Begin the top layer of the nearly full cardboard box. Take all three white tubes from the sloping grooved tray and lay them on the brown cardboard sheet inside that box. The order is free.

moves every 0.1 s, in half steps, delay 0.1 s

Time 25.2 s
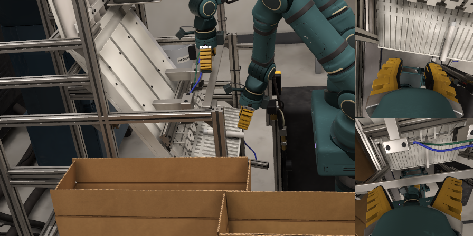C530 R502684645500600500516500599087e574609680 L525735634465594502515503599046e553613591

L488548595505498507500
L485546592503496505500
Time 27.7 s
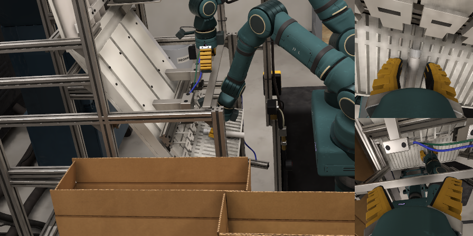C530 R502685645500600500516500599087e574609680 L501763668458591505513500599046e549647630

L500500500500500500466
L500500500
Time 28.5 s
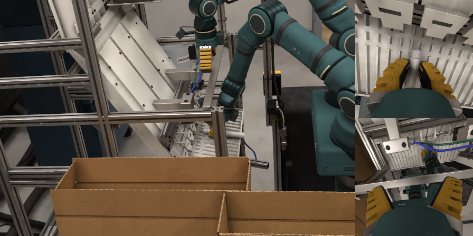C530 R502684645500600500516500599087e574609680 L501763668458591505513500599019e549646630

L511484491500500500495
L523468475499498502500
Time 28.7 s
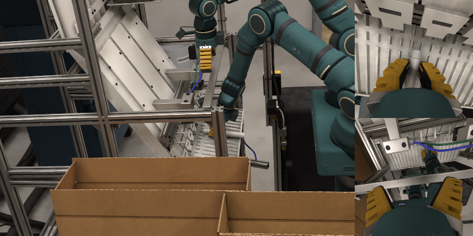C530 R502684645500600500516500599087e574609680 L501762667458591505513500599019e549646630

L540468450495496503500
L552478429490494502500
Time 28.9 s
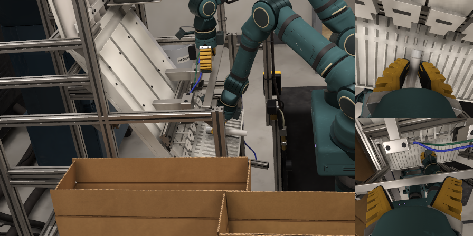C530 R502684645500600500516500599087e574609680 L504758664457590504512501599019e552642630

L555480416490494502500
L555480410490494499500
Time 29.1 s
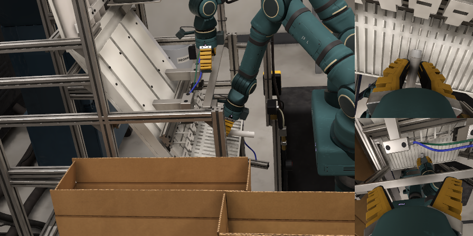C530 R502684645500600500516500599087e574609680 L510756655457590501510504599019e559637632

L550474406490494497500e555462497
L543468405490494494500
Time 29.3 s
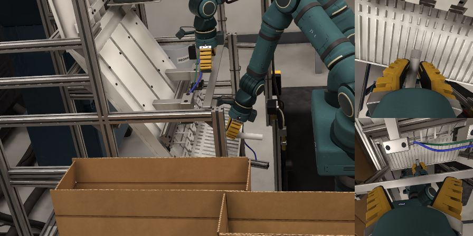C530 R502684645500600500516500599087e574609680 L516753645457590497508508599019e569633634

L536462407491494492500
L530456408492494491500
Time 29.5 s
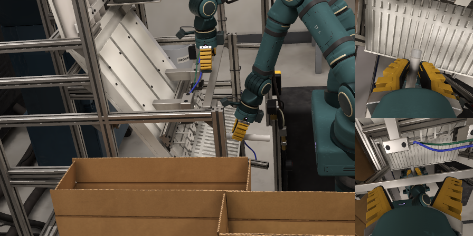C530 R502684645500600500516500599087e574609680 L521749635459591493506511599019e573628632

L526450407493494489500
L520446407493496489500
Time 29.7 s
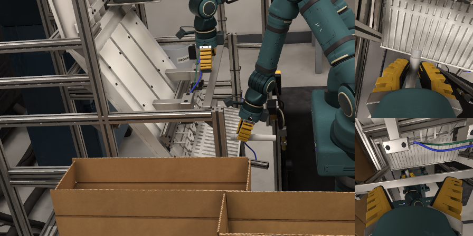C530 R502684645500600500516500599087e574609680 L524743625463592490505513599019e572621625

L513444409493496489500
L511440410493496486500
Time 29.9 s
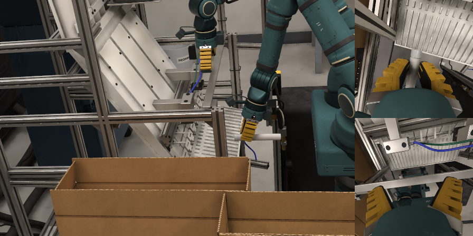C530 R502684645500600500516500599087e574609680 L526737616466593487504515599019e569614612

L503438409495496488500
L496440411495498491500
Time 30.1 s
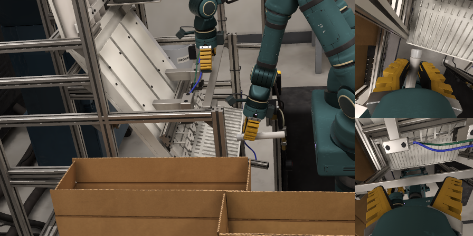C530 R502684645500600500516500599087e574609680 L527730606471595485503516599019e566607596

L490440413495498491500
L483440415496498492500
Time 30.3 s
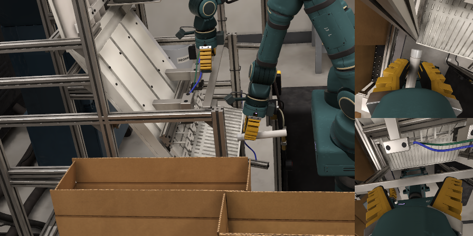C530 R502684645500600500516500599087e574609680 L527724596474595484503518598019e567603580

L475440414498498493500
L467442415500500494500
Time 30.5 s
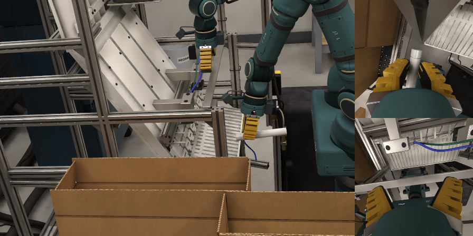C530 R502684645500600500516500599087e574609680 L525717587477596483503518598019e571601566

L456446416
L446450421500502497500
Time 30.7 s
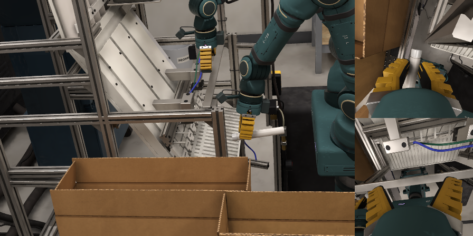C530 R502684645500600500516500599087e574609680 L521711577479596484504517598019e576600555

L440456426
L431464427502504501500
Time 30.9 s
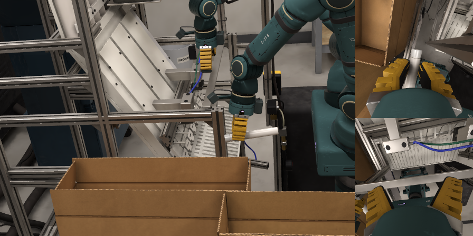C530 R502684645500600500516500599087e574609680 L515705569480597484505517598019e579600548

L424474429503504503500
L420482430503504503500
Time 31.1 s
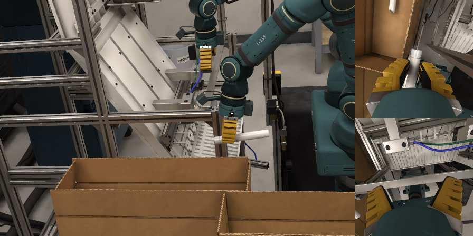C530 R502684645500600500516500599087e574609680 L507702560480597485506516599019e579601546

L417496433503506505500
L418512436503506505500
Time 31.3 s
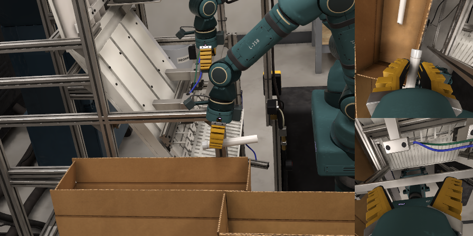C530 R502684645500600500516500599087e574609680 L498700553479597487507515599019e576602545

L426534436505506507500
L441556437505508507500
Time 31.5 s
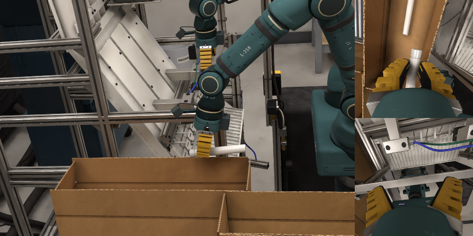C530 R502684645500600500516500599087e574609680 L490702546477597489509513599019e570604546

L465576445505508507500
L489586460505506507500
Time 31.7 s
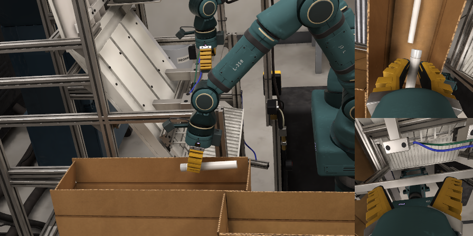C530 R502684645500600500516500599087e574609680 L484710539475596492512512599019e563607545

L502584473503504505500
L504576483
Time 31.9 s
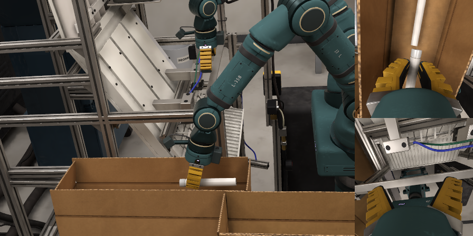C530 R502684645500600500516500599087e574609680 L483719534472596494514510599019e557611543

L502564491
L501552496
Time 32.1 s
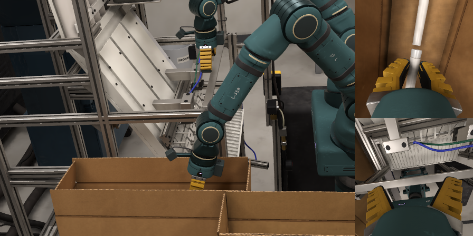C530 R502684645500600500516500599087e574609680 L484727533472596494514510599019e553615542

L501536496
L500524497
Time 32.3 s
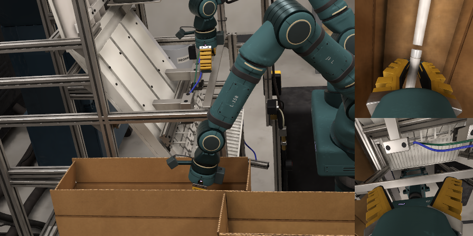C530 R502684645500600500516500599087e574609680 L484732532472596494514510599019e549617542

L500512500
hold
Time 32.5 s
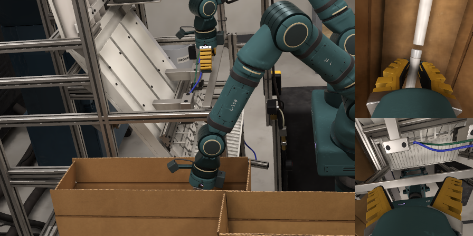C530 R502684645500600500516500599087e574609680 L484734532472596495514510599019e547619542

hold
L500500500500502500510
L500500500500502500507
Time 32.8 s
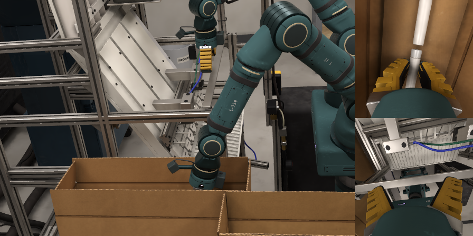C530 R502684645500600500516500599087e574609680 L484734532472596494514510599019e547619542

hold
hold
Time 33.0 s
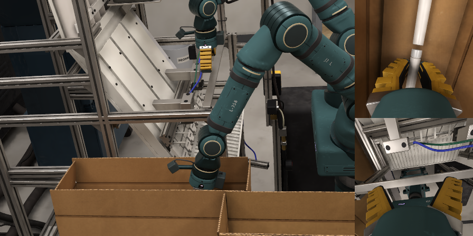C530 R502684645500600500516500599087e574609680 L484734532472596495515510598027e547619542

hold
hold
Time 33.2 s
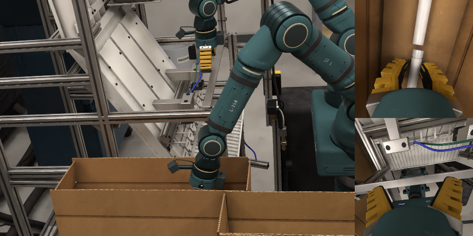C530 R502684645500600500516500599087e574609680 L484734532472596495515510598027e547619542

L500500500500500500512
hold
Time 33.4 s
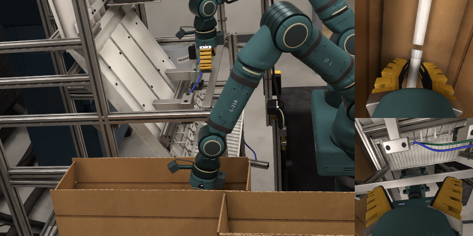C530 R502684645500600500516500599087e574609680 L484734532472596495515510598024e547619542

hold
hold
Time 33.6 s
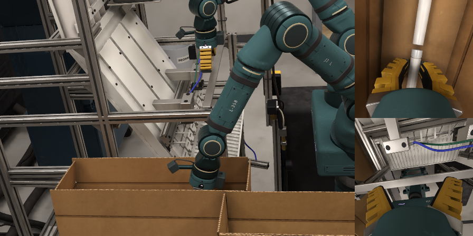C530 R502684645500600500516500599087e574609680 L484734532472596495515510598024e547619542

hold
hold
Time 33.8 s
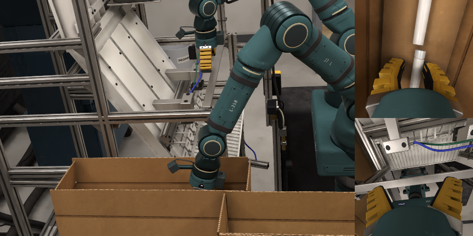C530 R502684645500600500516500599087e574609680 L484734532472596495515510598038e547619542

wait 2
L498500499
L500500497
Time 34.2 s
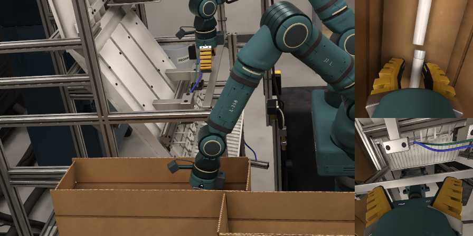C530 R502684645500600500516500599087e574609680 L484734532472596495515510598038e547619542

L500500497
L500500497
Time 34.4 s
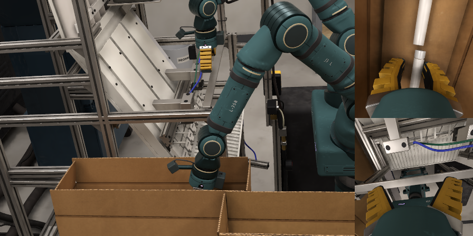C530 R502684645500600500516500599087e574609680 L484734532472596495515510598038e547619541

L498498496
hold
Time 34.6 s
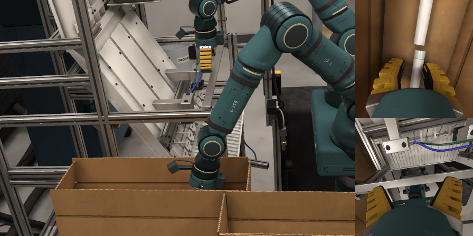C530 R502684645500600500516500599087e574609680 L484734531472596495515510598038e547619541

L500500497
hold
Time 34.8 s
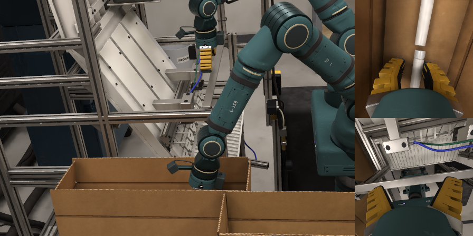C530 R502684645500600500516500599087e574609680 L484734531472596495515510598038e547619541

L502500501
L502500504
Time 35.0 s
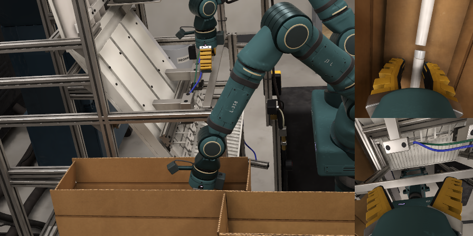C530 R502684645500600500516500599087e574609680 L484734531472596495515510598038e547619541

L500500506
L500502506
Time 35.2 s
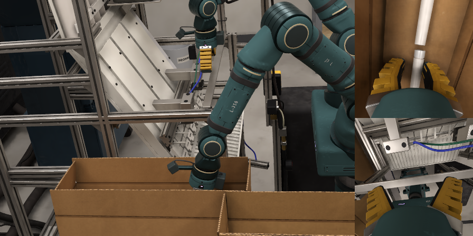C530 R502684645500600500516500599087e574609680 L484734531472596495515510598038e547619541

L500502506
L500500506
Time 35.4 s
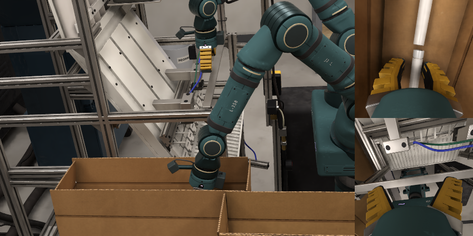C530 R502684645500600500516500599087e574609680 L484734532472596495515510598038e547619541

L500500506
L500500506
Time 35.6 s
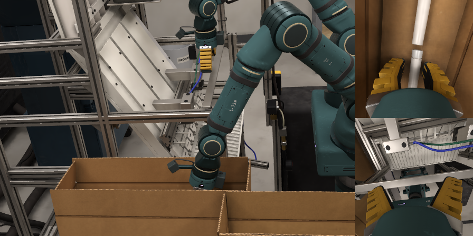C530 R502684645500600500516500599087e574609680 L484734533472596495515510598038e547619542

hold
hold
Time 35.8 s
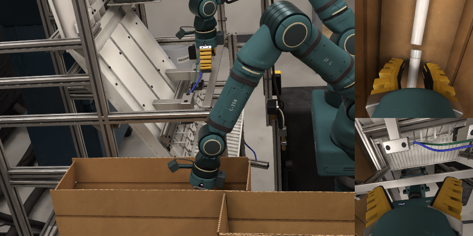C530 R502684645500600500516500599087e574609680 L484734533472596495515510598038e547619542

hold
L500480503
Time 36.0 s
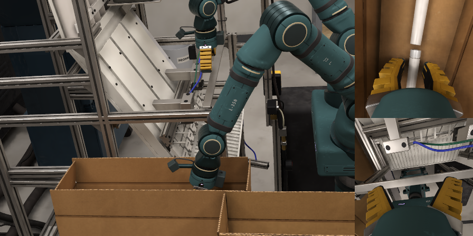C530 R502684645500600500516500599087e574609680 L484734533472596495515510598038e547619542

L500458506
L499434507
